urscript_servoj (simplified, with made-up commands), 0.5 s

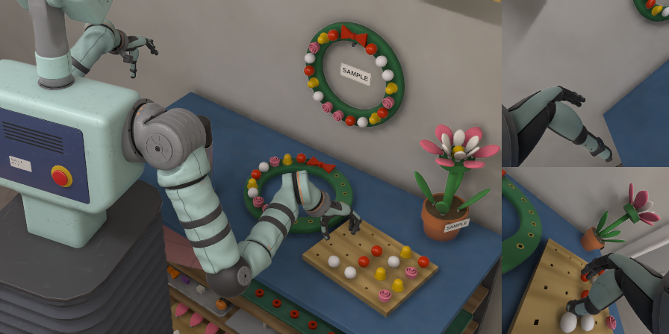R joints -10 25 13 110 18 -85 71, 343 -505 774, 0 -14 -99, 64 -76 11, 51, tips 12 8 104, 20 71 105, 5 72 105. L joints 36 17 -12 107 41 -96 47, 570 146 970, 25 -5 -97, -95 16 -26, 81, tips 13 10 103, 18 -89 104, 3 -90 105. Torso joints 272. Base. Camera -930 -814 2021, 72 31 -63, 39 -92 0
right: servoj([-0.1724, 0.4364, 0.2256, 1.9236, 0.3209, -1.4803, 1.2372])
right: rq_move(94)
right: set_thumb([0.012, 0.008, 0.104])
right: set_index([0.020, 0.071, 0.105])
right: set_middle([0.005, 0.072, 0.105])
left: servoj([0.6230, 0.2918, -0.2035, 1.8747, 0.7101, -1.6828, 0.8198])
left: rq_move(0)
left: set_thumb([0.013, 0.010, 0.103])
left: set_index([0.018, -0.089, 0.104])
left: set_middle([0.003, -0.090, 0.105])
set_torso([0.272])
set_base([0.000, 0.000, 0.0000])

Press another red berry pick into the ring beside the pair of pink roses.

right: servoj([-0.1348, 0.4644, 0.3297, 1.7321, 0.2904, -1.4276, 1.3042])
right: rq_move(92)
right: set_thumb([0.012, 0.007, 0.104])
right: set_index([0.020, 0.071, 0.106])
right: set_middle([0.005, 0.071, 0.105])
left: servoj([0.6234, 0.2919, -0.2031, 1.8755, 0.7106, -1.6843, 0.8203])
set_base([0.000, 0.000, -0.0004])
